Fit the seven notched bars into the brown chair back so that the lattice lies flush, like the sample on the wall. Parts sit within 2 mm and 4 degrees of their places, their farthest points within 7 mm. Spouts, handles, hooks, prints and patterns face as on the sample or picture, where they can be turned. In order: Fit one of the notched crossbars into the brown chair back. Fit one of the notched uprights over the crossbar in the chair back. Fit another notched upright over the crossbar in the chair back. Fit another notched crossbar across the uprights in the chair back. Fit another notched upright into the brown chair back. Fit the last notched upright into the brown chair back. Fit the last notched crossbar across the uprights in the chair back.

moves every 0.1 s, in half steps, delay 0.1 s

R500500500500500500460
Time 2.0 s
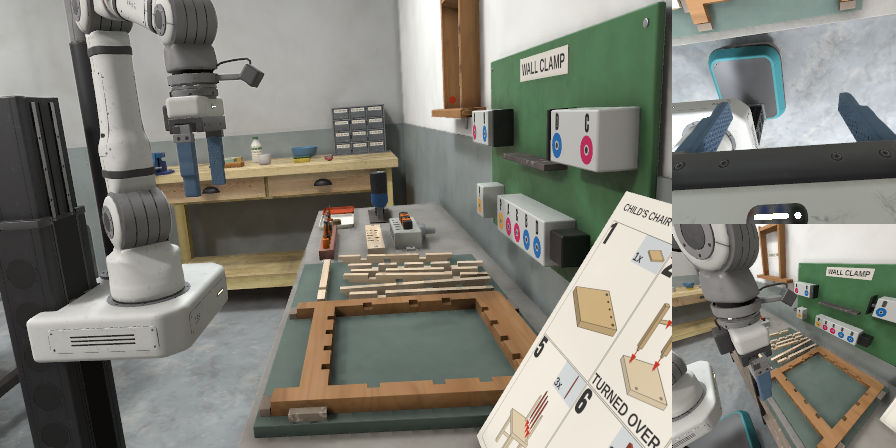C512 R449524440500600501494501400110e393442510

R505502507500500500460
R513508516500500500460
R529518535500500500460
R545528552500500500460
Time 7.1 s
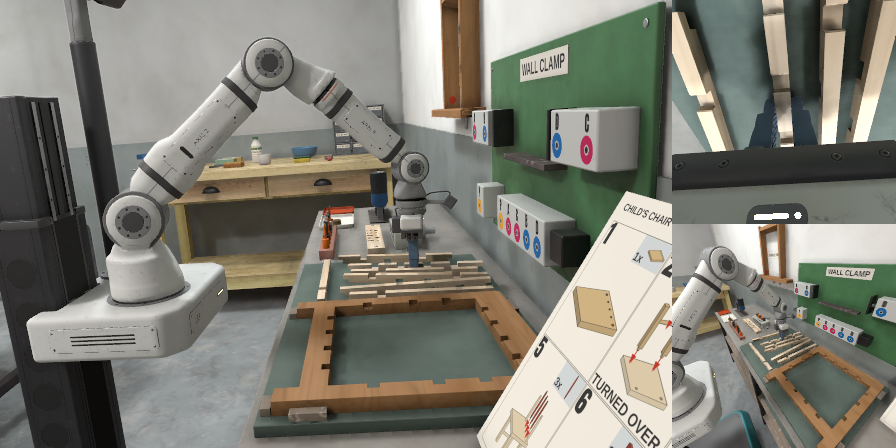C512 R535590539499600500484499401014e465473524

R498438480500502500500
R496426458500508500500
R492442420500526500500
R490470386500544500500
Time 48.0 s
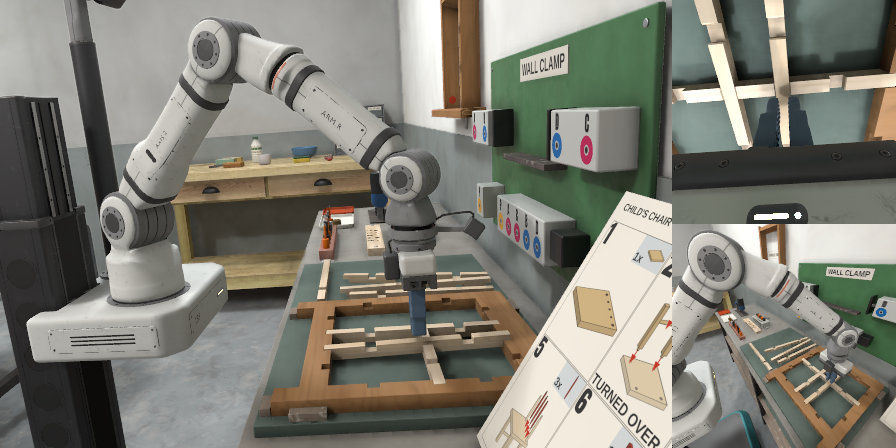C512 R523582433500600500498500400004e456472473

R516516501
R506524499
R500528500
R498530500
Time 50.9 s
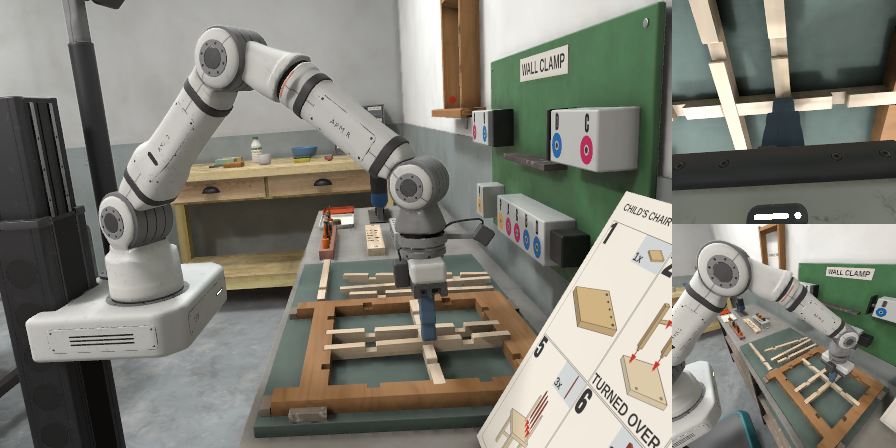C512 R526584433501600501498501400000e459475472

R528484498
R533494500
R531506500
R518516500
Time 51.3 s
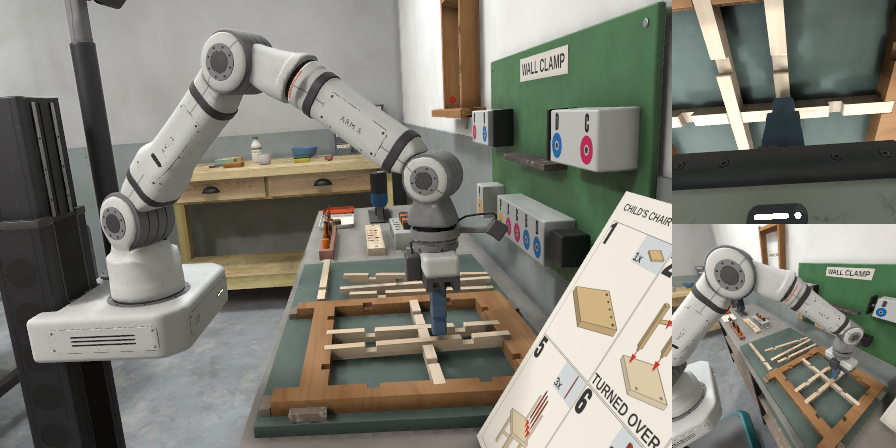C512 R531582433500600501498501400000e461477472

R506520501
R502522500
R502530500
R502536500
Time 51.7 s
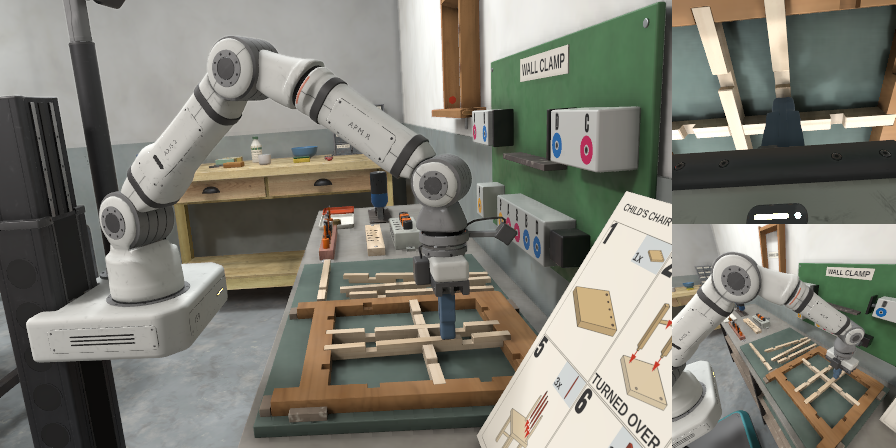C512 R534584433501600501498501400000e463479471

R500540500
R500542500
hold
hold
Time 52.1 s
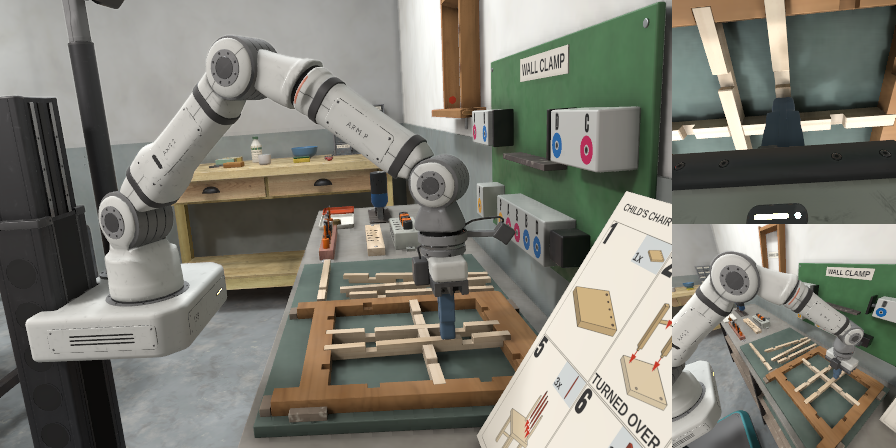C512 R534584433502600500498500400000e463479471

R500526500
R498514500
R496510499
R494508499
R492510500
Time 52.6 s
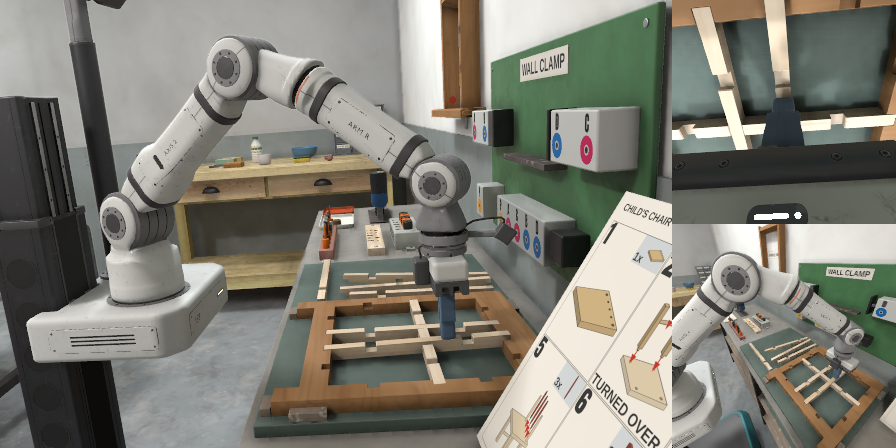C512 R534584433501600501498501400000e463479472

R488510500
R487514498
R490518500
R494522499
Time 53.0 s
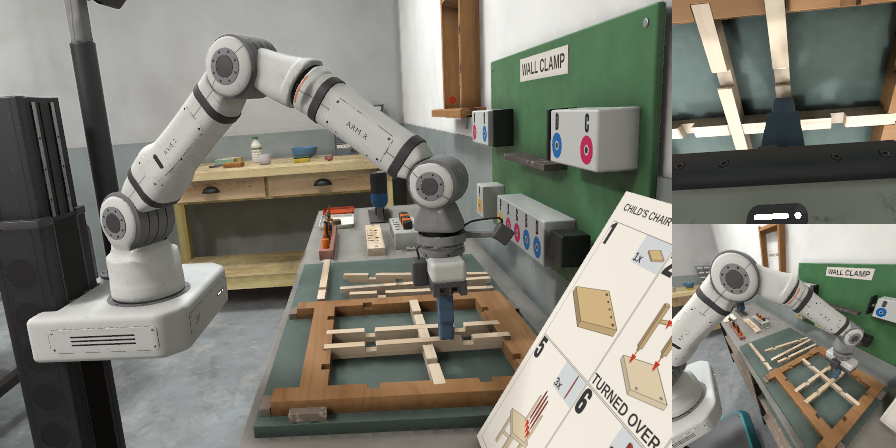C512 R533585433501600501498501400000e462478472

R494524499
R494522499
hold
hold
R498510498
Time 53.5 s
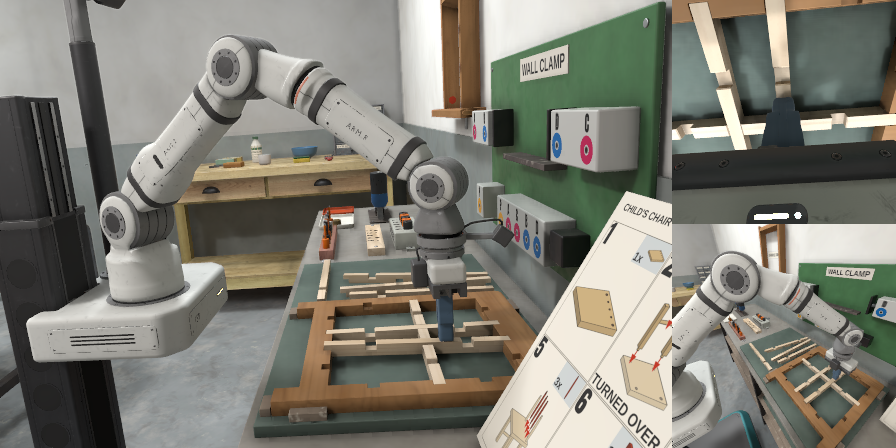C512 R533585433501600501498501400000e463479471

R498498500
R486488501
R471482500
R463488499
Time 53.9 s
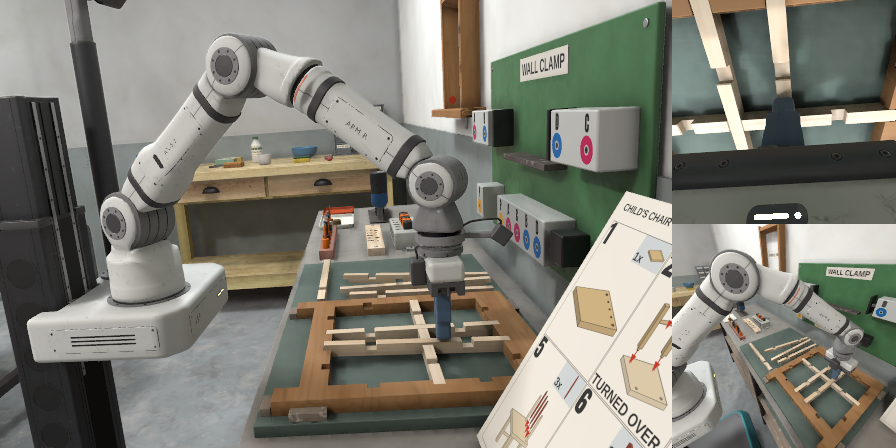C512 R531584433500600501498501400000e462478472

R465504499
R480516500
R492520500
R500522500
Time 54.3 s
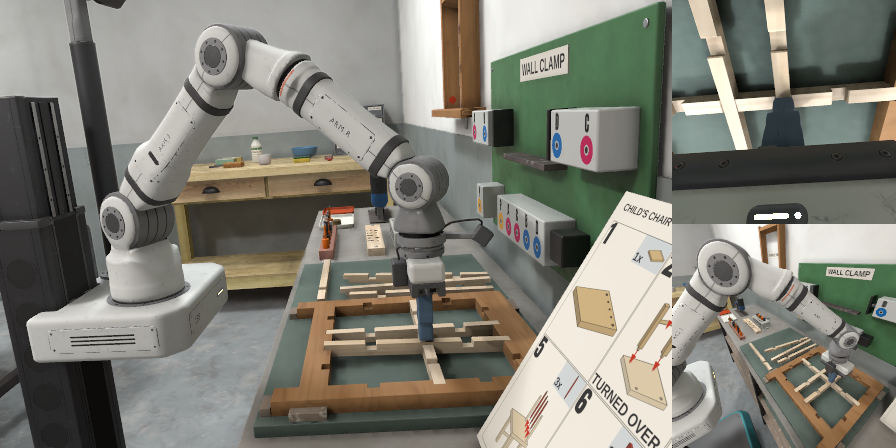C512 R525585433500600501498501400000e458474472

R500526500
R500532500
R500538500
R500540500
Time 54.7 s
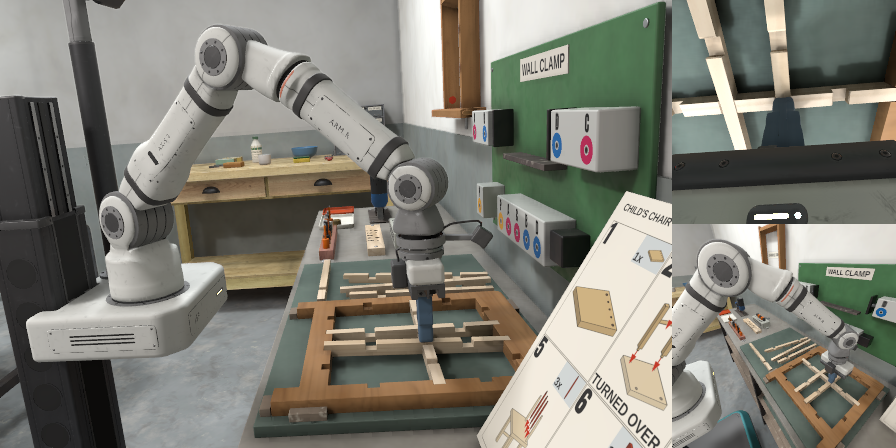C512 R525585433501600500498500400000e459475472

hold
hold
R500506500
R500484500
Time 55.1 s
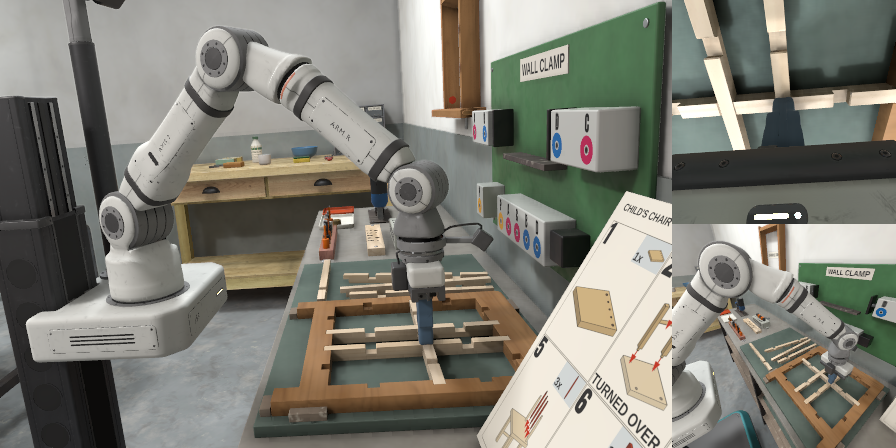C512 R525586433500600500498500400000e459475471

R500466500
R501456506500500498533
R504458532
R505460566500502500500
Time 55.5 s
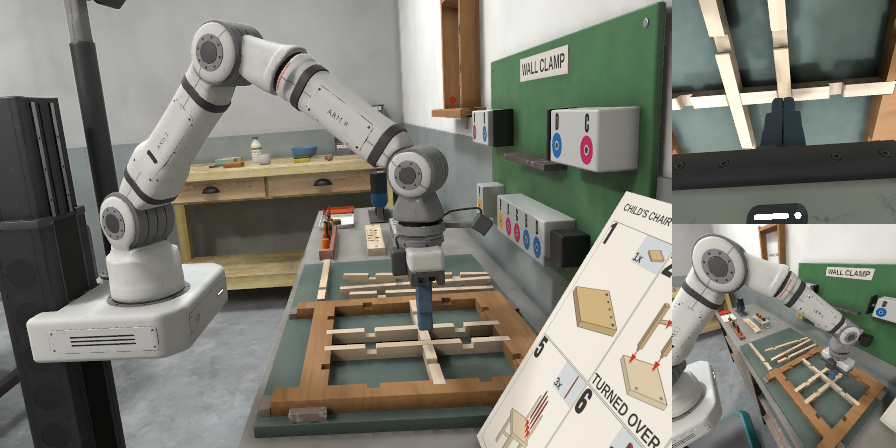C512 R525579434500600501498501400004e457473473

R507470598498504500500
R509488618500506500500
R511502626500508500500
R509502627500510500500
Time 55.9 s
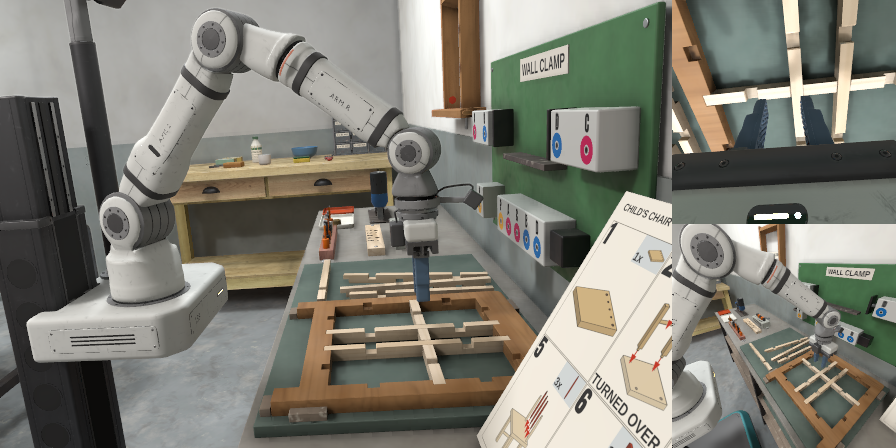C512 R527575456500600500495500400033e455466483

R509502627500510500500
R509504629502508502500
R509506627502508502500
R509504627500508500500
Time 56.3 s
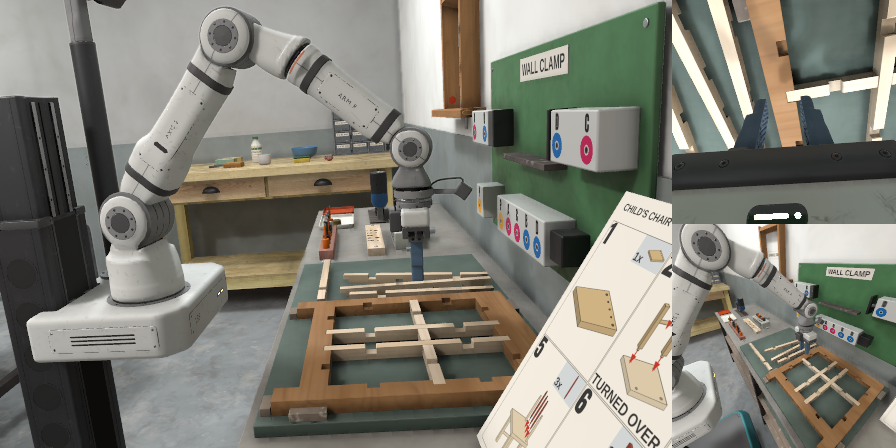C512 R530575483499600500488500401033e455464496

R510502624500508500500
R509502618502508500500
R508504600502506500500
R506502580502504500500
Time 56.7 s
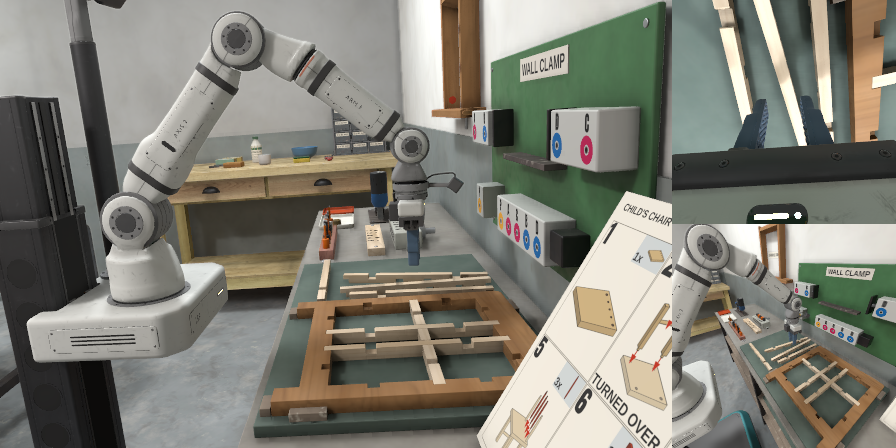C512 R532576508499600500482500402033e456464508

R505502556
R503502534
R501502516
hold
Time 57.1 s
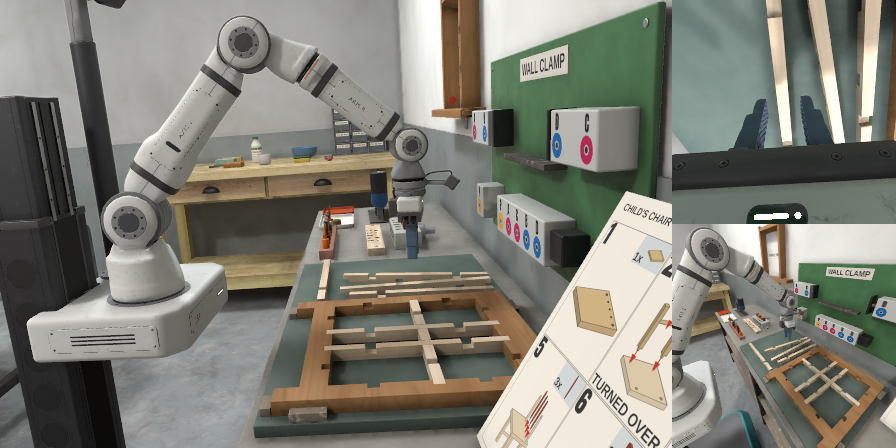C512 R533576519499600500481500402033e457464513

hold
hold
R500516500
R498536500
R498552500
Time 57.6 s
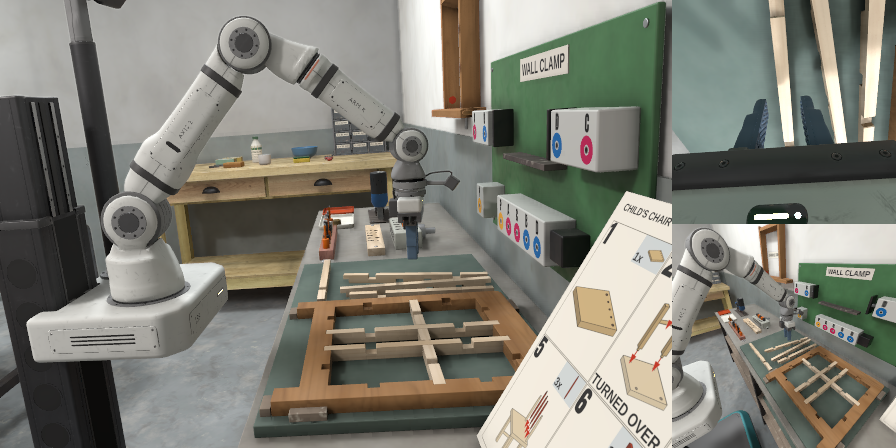C512 R533578519500600500481500402033e458465514

R500554500
R500544498
R500530498
R500514500
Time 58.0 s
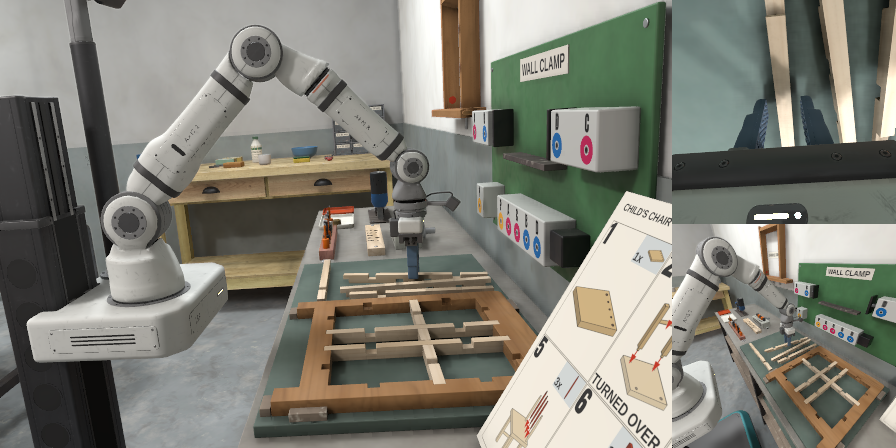C512 R533588519499600500481500402033e462469514

hold
R500500500
R498500500500500500467
hold
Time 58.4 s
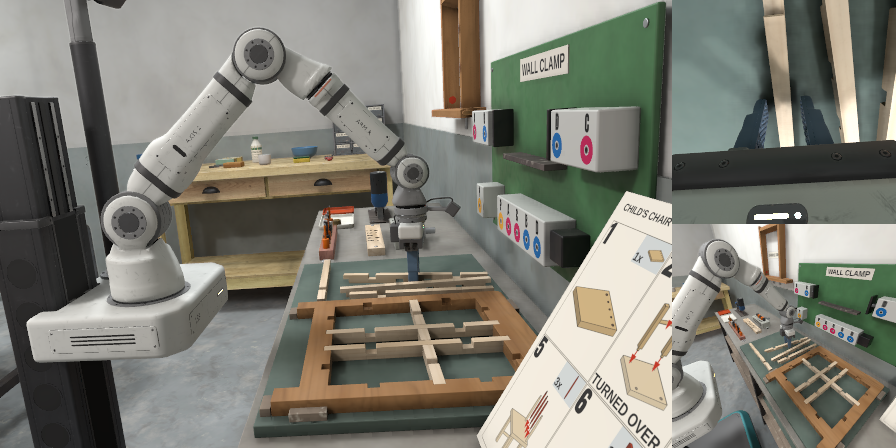C512 R533590519499600500481500402033e463470514

hold
hold
hold
hold
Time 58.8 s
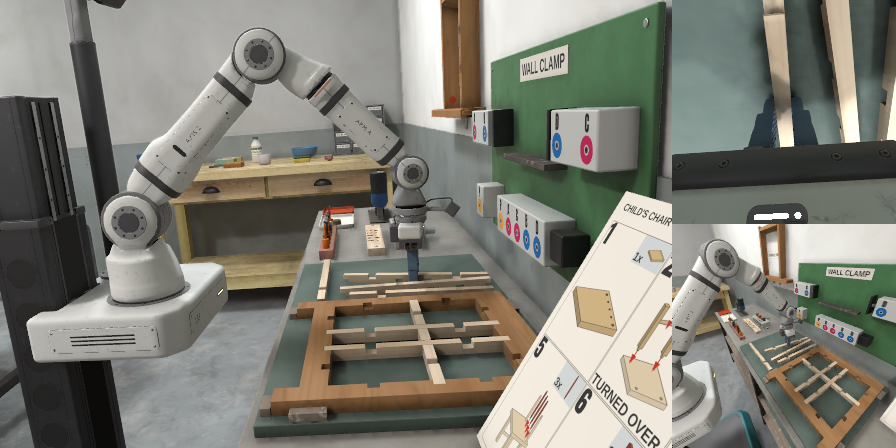C512 R532590519499600500481500402014e463470514

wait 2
R500484500
R499464496
R495438483500504500500
R486426462500512500500
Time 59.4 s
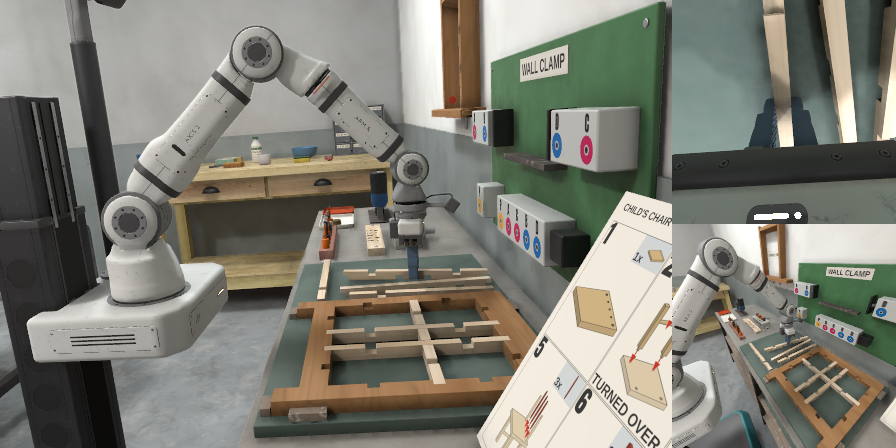C512 R532587519499600500481500402014e462468514

R475442425500532500500
R463470393500552500500
R457490376500566500500
R457496374498572500500
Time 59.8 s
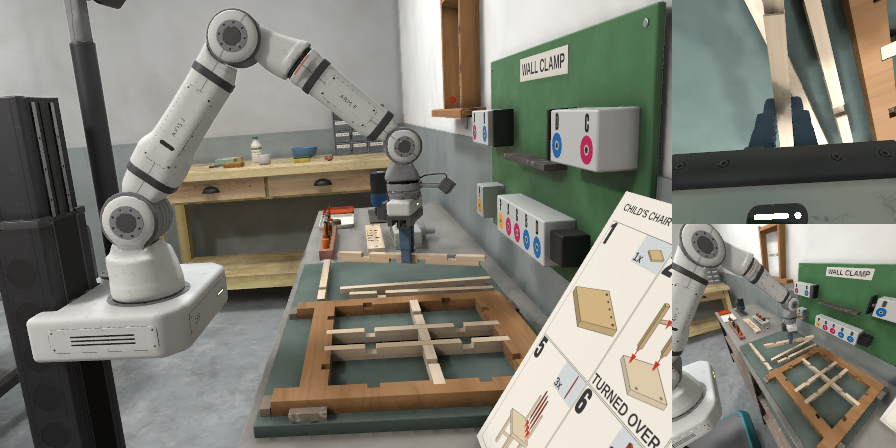C512 R527576505500600501460501409014e453461507

R457500374498574502500
R457500374498576500500
R457500374500576500500
R455500376500574500500
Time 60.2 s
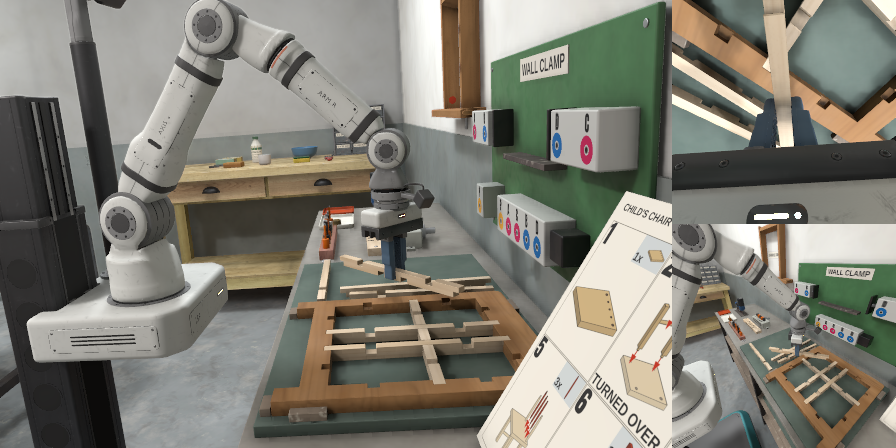C512 R518575478500600501418500443014e448459495

R458500380498568500500
R461500387498558500500
R466506403498540500500
R472512422498522500500
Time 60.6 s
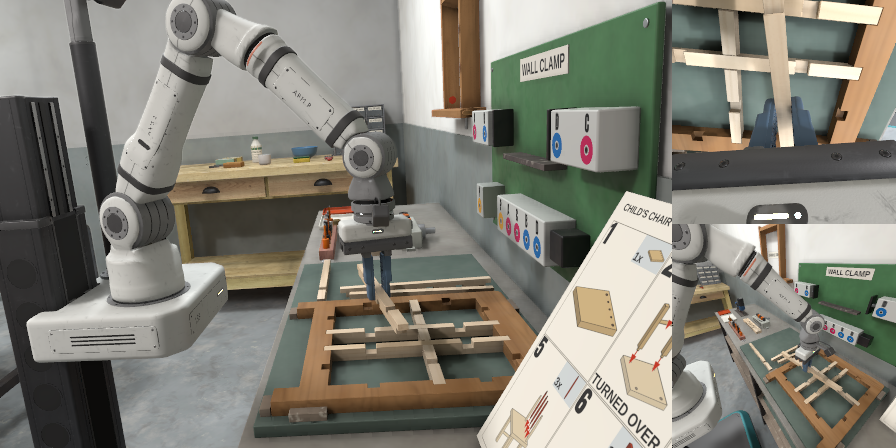C512 R509575453500600501401500489014e444459484

R484518452498508500500
R494520479
R499518494500500500500
R500512500
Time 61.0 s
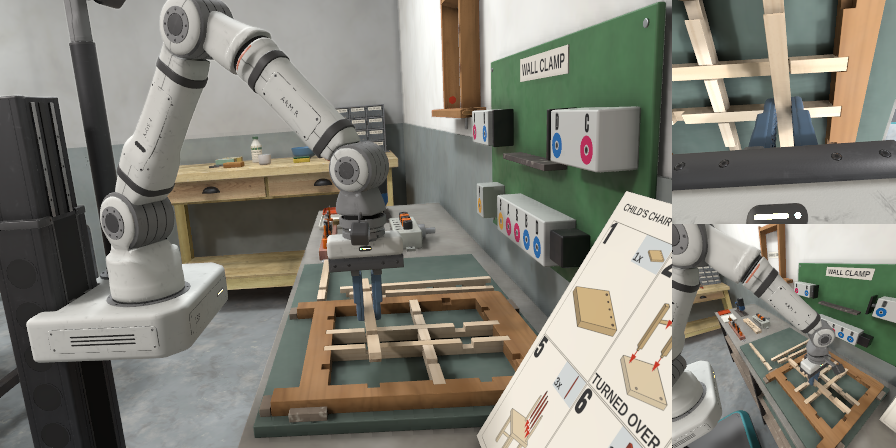C512 R505579441500600500400500499014e444461479

hold
hold
hold
hold
R500506500500502500500
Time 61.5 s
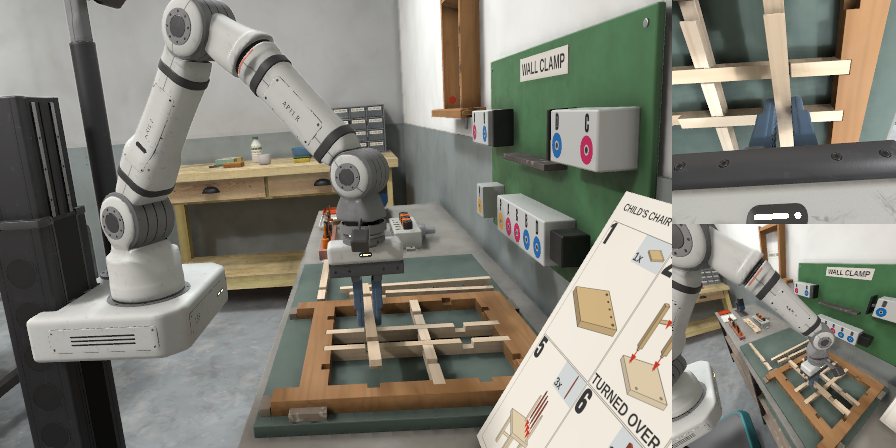C512 R505580441500600500400500499014e445461478

R500512498500504500500
R498516498500504500500
R498516500
R500516500
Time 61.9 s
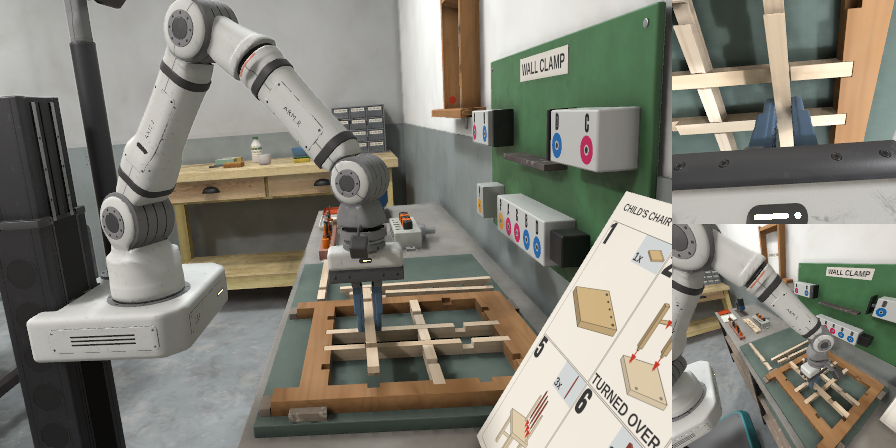C512 R505583441500600500400500502014e446462477

R500516500
R500516500
R500514500
R500518500
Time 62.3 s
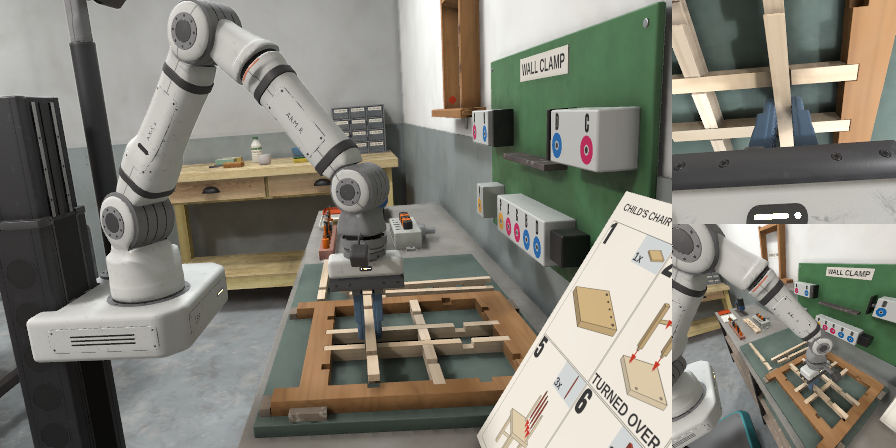C512 R505586441500600499400500502014e447463477

R500524500
R500530500
R500526500
R498520500
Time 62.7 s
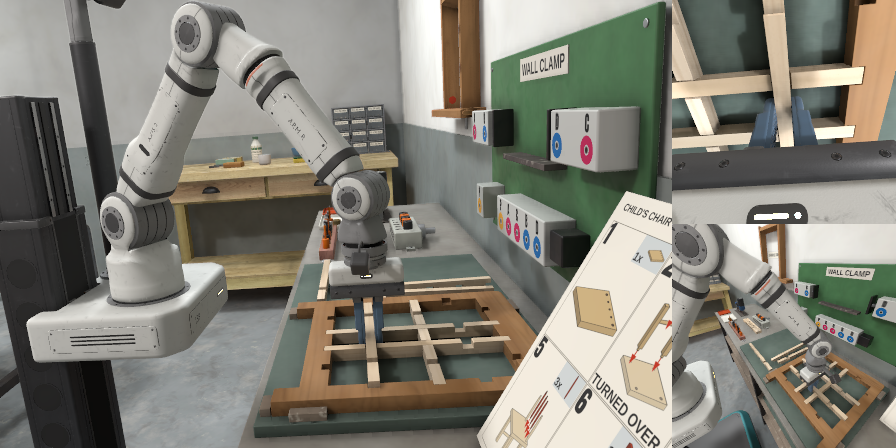C512 R505589441500600499400500502014e449465476

hold
hold
R500508500
R500504500498500500510
hold
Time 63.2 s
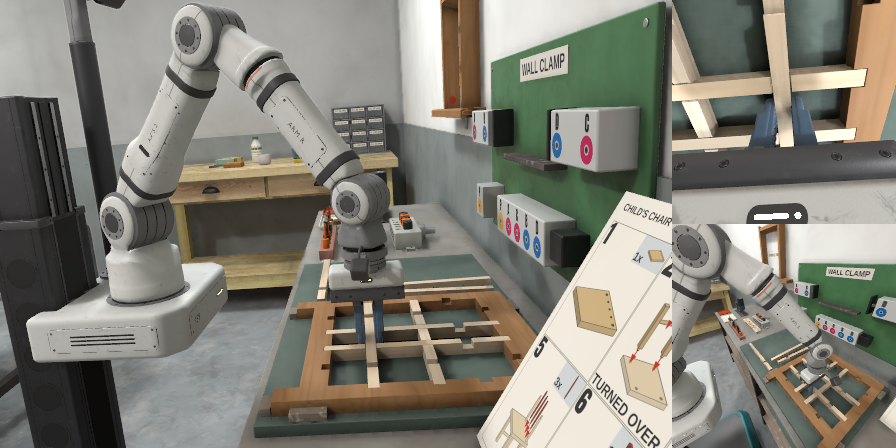C512 R505590441500600502400500502014e449465475

hold
hold
R500496500
R500484500
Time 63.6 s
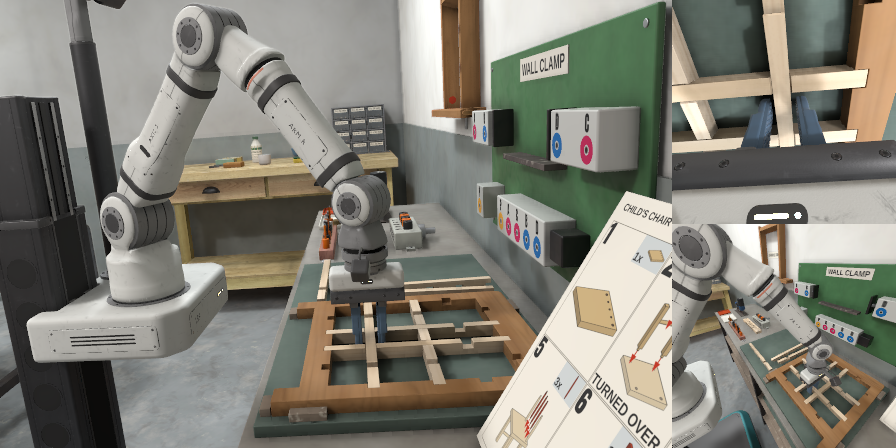C512 R505590441500600501400500502024e450466475

R500466502498498500505
R507442513498490500500
R516430529500478500500
R531440555500452500500
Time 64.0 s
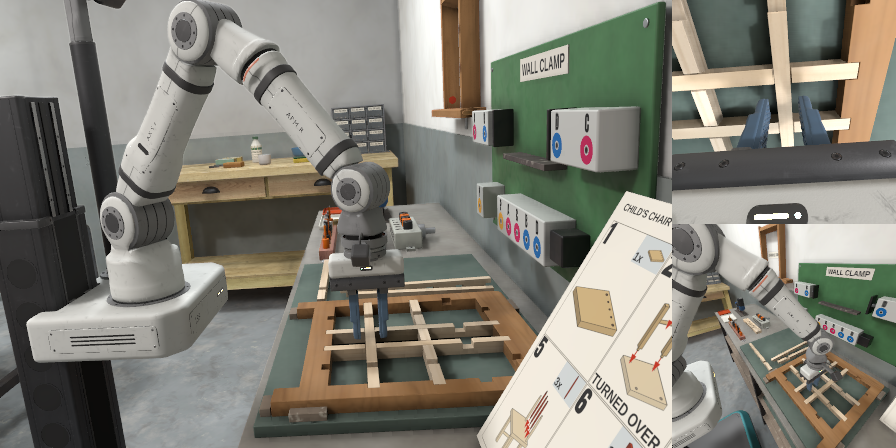C512 R505584442500600500400500499029e447463478

R544462579500428500500
R554486595500414502500
R554498597500410502500
R554504597502410500500
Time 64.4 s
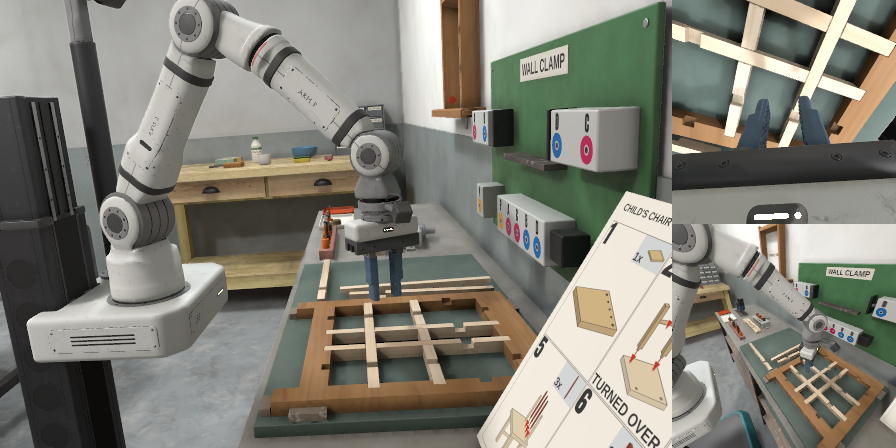C512 R514575457500600500411500454029e446460486

R556504597502412500500
R551506594502416500500
R548506586500422500500
R541504573500438500500
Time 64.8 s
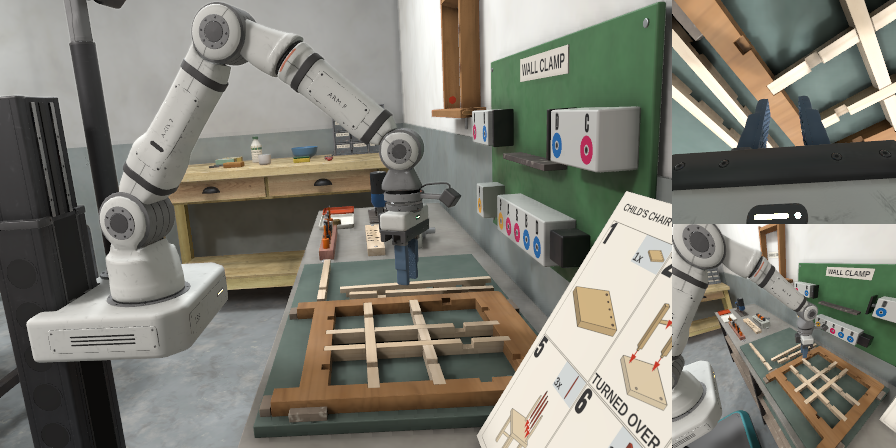C512 R526576478499600500457500410029e453462495

R535502562502454500500
R525502544502474500500
R514502528500488500500
R507500515
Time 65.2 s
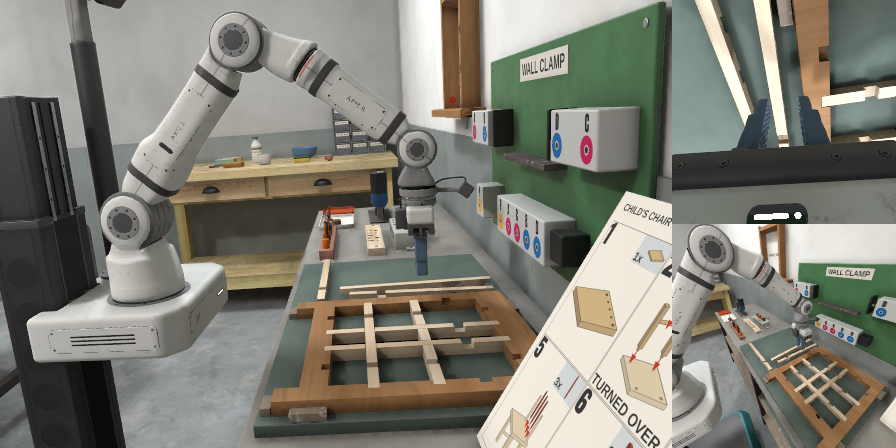C512 R533576491499600500492500400029e458465501

hold
hold
hold
R500516498
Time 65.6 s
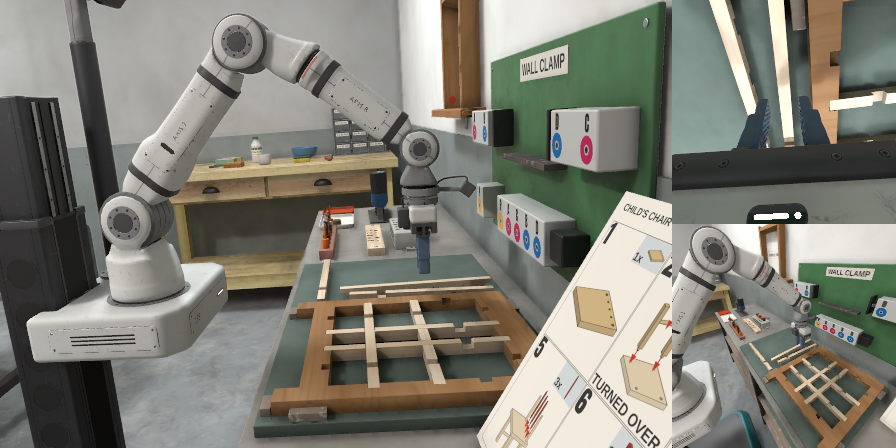C512 R534577493499600500493500400029e458466502

R500534498
R500552500
R500556500
R500544500
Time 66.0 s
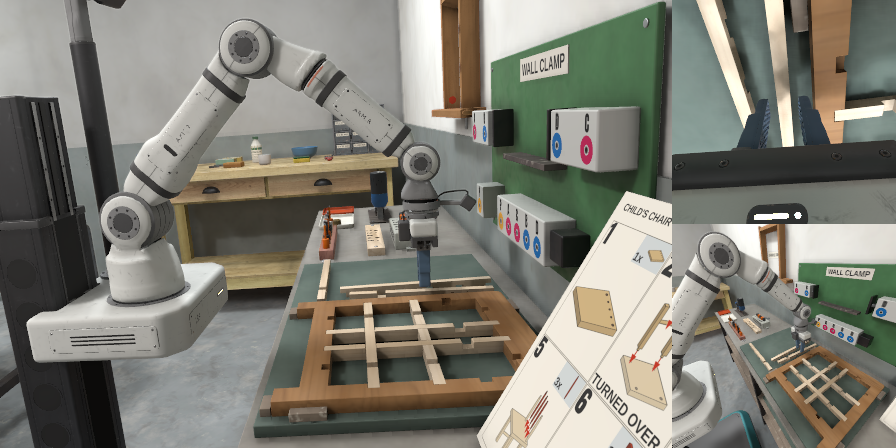C512 R534585493499600500493500400029e461468501

R498530500
R498514500
hold
R500500500
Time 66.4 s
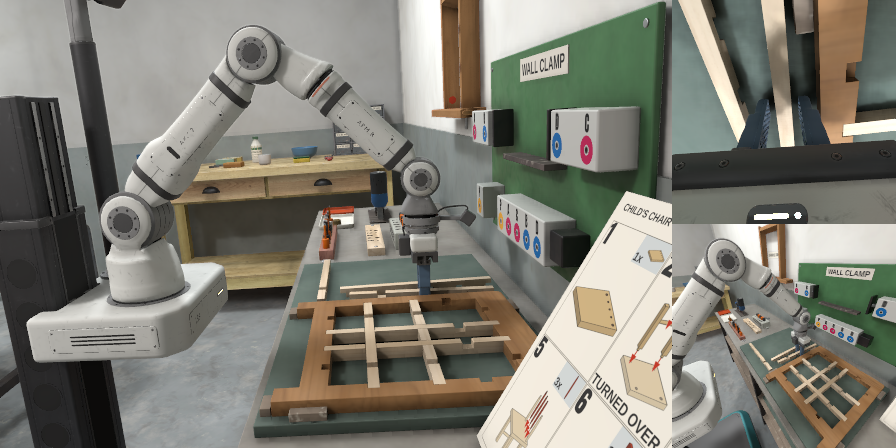C512 R534590492499600500493500400029e464471501

R500500500500500500471
hold
hold
hold
hold
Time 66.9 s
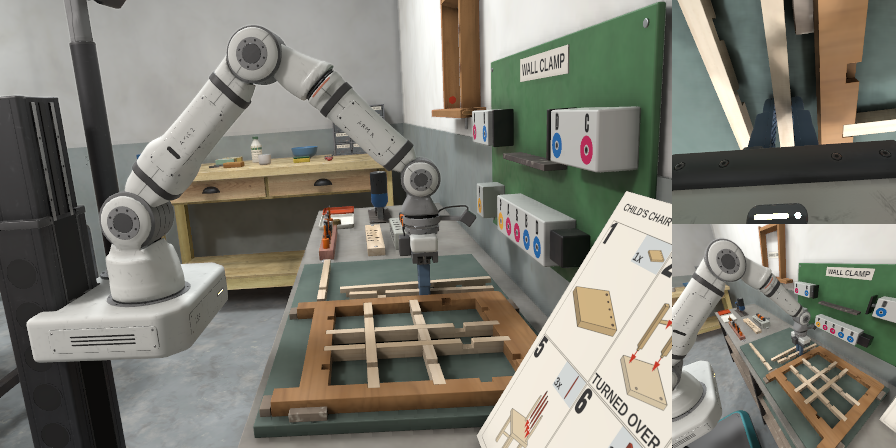C512 R534590493499600500493500400014e464471501

hold
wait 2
R500484500
R500466498
R497442486500506500500
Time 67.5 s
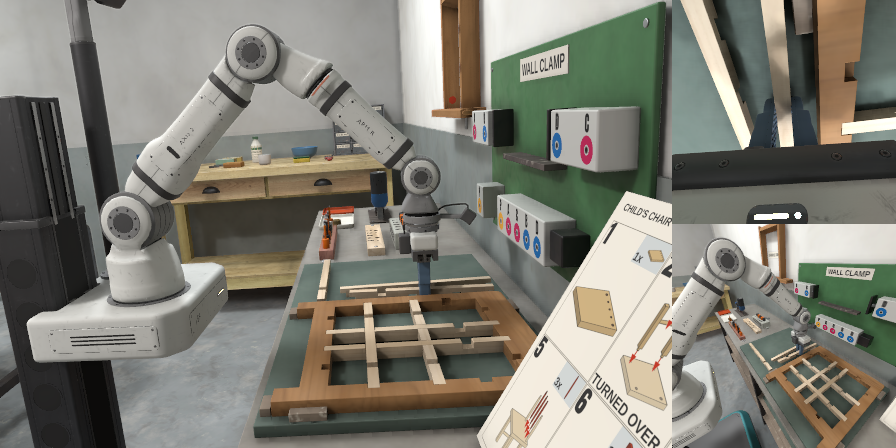C512 R534588492499600500493500400014e464471501

R494430471500516500500
R490442449500544500500
R487466433500572500500
R488488429500586500500
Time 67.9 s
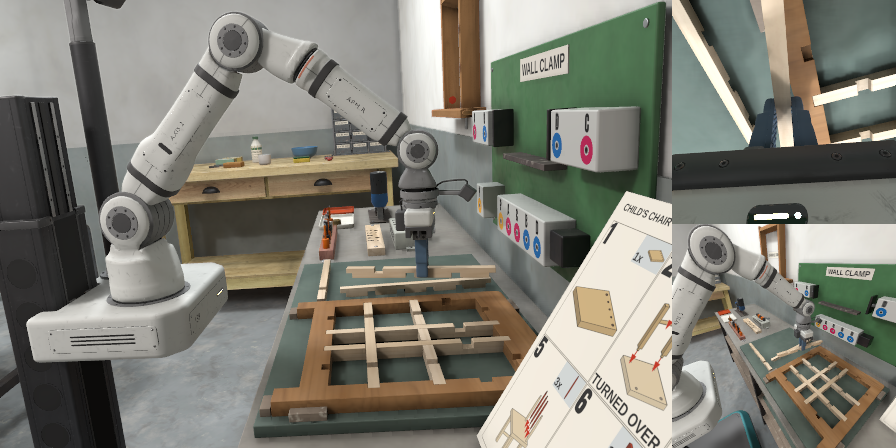C512 R532576485499600500471500404014e458465499

R487496433500588500500
R488500437500588498500
R488500437500588498500
R487500435500588500500
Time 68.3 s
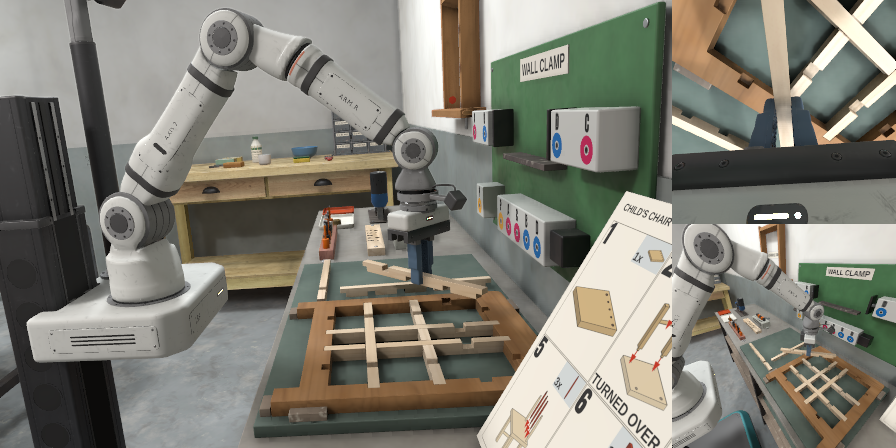C512 R530575471500600501419500442014e456465492

R487500435500588500500
R488500437500590500500
R488498437500590500500
R490498437500588500500
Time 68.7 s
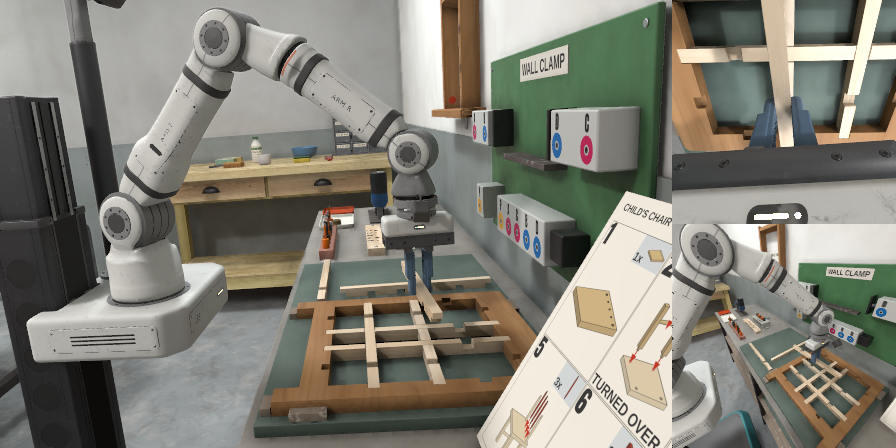C512 R527575457500600501400500503014e455466486

R490500437498588500500
R488500437498590500500
R488500437500590500500
R488498437500588500500
